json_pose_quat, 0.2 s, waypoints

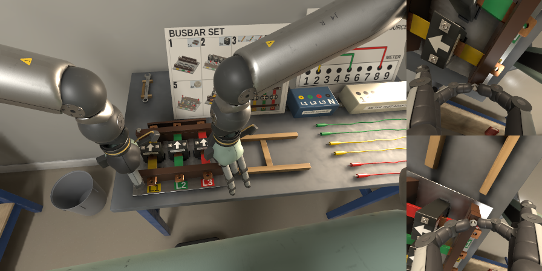R 366 -101 65, 0 0 -100, -90 -44 0, 11, tips 0 -16 129, 23 88 141, 0 12 130, -23 79 145. L 379 141 64, 0 1 -100, -93 -37 0, 7, tips 0 14 128, 23 -87 142, 0 -11 130, -23 -79 145. Base. Head -9 56. Camera 125 -11 592, 55 -9 -83, -16 -99 0
{"right": {"position": [0.366, -0.101, 0.065], "rotation": [0.000, 0.849, -0.528, -0.002], "gripper": 0.011, "thumb": [0.000, -0.016, 0.129], "index": [0.023, 0.088, 0.141], "middle": [0.000, 0.012, 0.130], "ring": [-0.023, 0.079, 0.145]}, "left": {"position": [0.379, 0.141, 0.064], "rotation": [0.002, -0.829, 0.559, 0.003], "gripper": 0.007, "thumb": [0.000, 0.014, 0.128], "index": [0.023, -0.087, 0.142], "middle": [0.000, -0.011, 0.130], "ring": [-0.023, -0.079, 0.145]}, "base": [0.000, 0.000, 0.000], "head": [-0.156, 0.976]}

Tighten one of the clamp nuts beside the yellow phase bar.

{"right": {"position": [0.366, -0.100, 0.064], "rotation": [-0.003, 0.931, -0.366, -0.004], "gripper": 0.017, "thumb": [0.000, -0.019, 0.129], "middle": [0.000, 0.015, 0.130]}, "left": {"position": [0.379, 0.140, 0.063], "rotation": [0.002, -0.828, 0.561, 0.003], "gripper": 0.000, "thumb": [0.000, 0.006, 0.124], "index": [0.023, -0.089, 0.140], "middle": [0.000, 0.000, 0.123], "ring": [-0.023, -0.078, 0.145]}, "head": [-0.154, 0.976]}
